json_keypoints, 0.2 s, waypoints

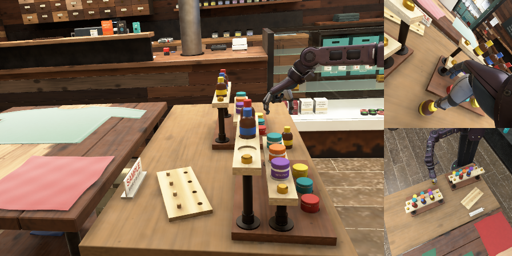R 561 -462 143, 0 1 -100, 98 18 0, 63, tips 13 1 105, 20 77 106, 5 77 105, -9 34 56, -18 32 50. Base. Camera 306 570 477, 47 -81 -34, -87 -48 -7
{"arm": {"points": [561.3, -463.1, 263.2, 520.7, -469.8, 143.1, 602.1, -455.0, 143.3], "thumb": [12.7, 1.5, 104.7], "index": [20.3, 76.8, 105.6], "middle": [5.1, 76.6, 105.2], "ring": [-8.5, 33.6, 55.6], "little": [-18.1, 32.5, 49.7]}, "base": [0.0, 0.0, 0.000]}

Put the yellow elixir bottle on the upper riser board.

{"arm": {"points": [543.9, -482.5, 226.3, 503.1, -489.4, 106.3, 584.8, -476.2, 106.4], "thumb": [12.7, 1.6, 104.8], "index": [20.3, 77.8, 105.5], "middle": [5.1, 77.1, 105.1], "ring": [-8.6, 33.6, 55.7], "little": [-17.8, 32.5, 49.7]}}
